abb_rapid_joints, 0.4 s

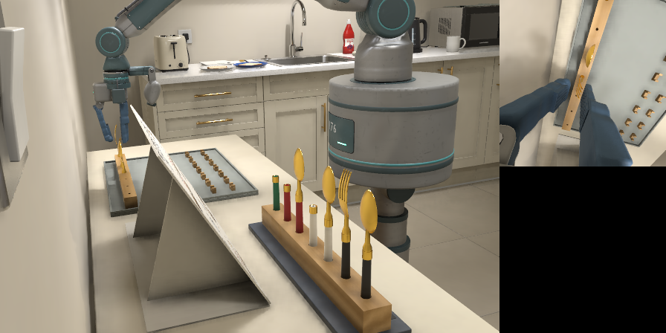R joints 12 62 64 1 52 -103, 729 -148 133, 3 1 -100, -100 0 -3, 22. Torso joints 275. Base. Camera 787 1184 444, -28 -91 -30, -95 31 -4
MoveAbsJ [12.2,62.4,63.9,0.9,51.9,-102.6], vmax, fine, tool0;
g_MoveTo 22.2;
Set_torso [275.3];
Set_base [0.0,0.0,0.0];

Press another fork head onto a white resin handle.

MoveAbsJ [12.2,67.1,61.7,1.0,49.4,-102.6], vmax, fine, tool0;
Set_base [0.0,0.1,0.0];
